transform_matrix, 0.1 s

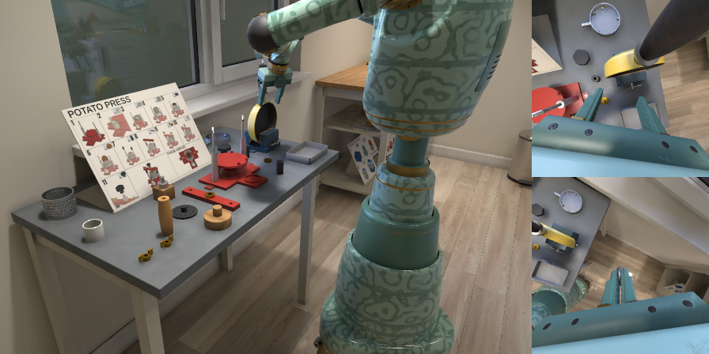R 538 -283 1149, 34 -3 -94, 59 -77 24, 5. L 487 27 963, 32 -14 -94, -43 -90 -1, 60. Base. Camera -235 1191 1312, 48 -77 -42, -84 -54 1
right matrix: 0.727 0.594 0.344 0.538 0.640 -0.768 -0.027 -0.283 0.248 0.239 -0.939 1.149; gripper: 0.005
left matrix: 0.845 -0.432 0.315 0.487 -0.407 -0.902 -0.143 0.027 0.346 -0.008 -0.938 0.963; gripper: 0.060
base: 0.000 0.000 0.000

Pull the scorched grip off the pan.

right matrix: 0.727 0.594 0.344 0.538 0.640 -0.768 -0.026 -0.283 0.248 0.239 -0.939 1.149; gripper: 0.000
left matrix: 0.835 -0.456 0.307 0.499 -0.431 -0.890 -0.150 0.008 0.342 -0.007 -0.940 1.009
